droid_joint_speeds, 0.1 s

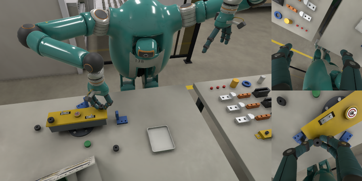R joints 82 81 -67 120 -85 85 -2, 402 -272 955, 0 0 -100, -51 -86 0, 16, tips 0 -17 145, 12 16 146, -12 17 147. L joints 110 95 -60 128 -55 103 -1, 300 270 1152, 1 0 -100, 42 -91 1, 126, tips 0 75 145, 12 -74 147, -12 -74 147. Torso joints 470. Base. Camera 918 -227 1548, -70 15 -70, 19 98 2

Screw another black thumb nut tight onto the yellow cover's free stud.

[-0.02, -0.04, 0.01, -0.02, -0.03, 0.01, 2.07, 0.99, 0.000, -0.012, 0.001, 0.000, 0.000, 0.000, 0.000, 0.010, 0.002, -0.01, 0.01, 0.00, 0.00, 0.00, 0.00, -0.01, 0.00, 0.000, 0.000, 0.000, 0.000, 0.000, 0.000, 0.000, 0.000, 0.000, 0.000, 0.000, 0.000, 0.00]
